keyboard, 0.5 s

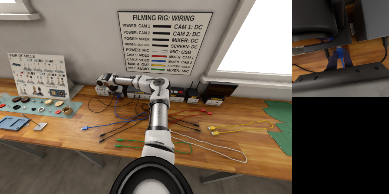R -229 562 600, 5 94 34, 99 -1 -12, 19. Base. Camera 1461, 0 70 72, 100 0 0

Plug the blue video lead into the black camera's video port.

> f1 w7 x19
